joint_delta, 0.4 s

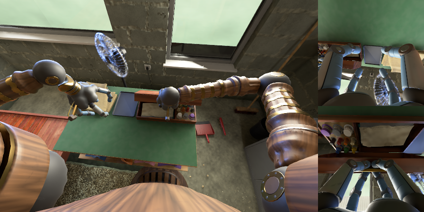R joints 31 75 -108 131 36 -95 58, 567 -21 1053, 54 0 -84, 60 70 38, 12, tips 0 -16 179, 16 0 179, 0 15 179, -15 0 178. L joints 92 84 -93 146 81 -81 8, 430 342 1150, 17 -14 -98, -68 70 -21, 90, tips 0 55 179, 55 0 179, 0 -54 179, -55 0 179. Torso joints 477. Camera 102 5 1708, 53 4 -85, 7 -100 0

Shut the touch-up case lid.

R483479422529386465565501t500500501i500500500m500500501r498500501 L499501502500502499500500t500500500i500500500m500500500r499500500 T498
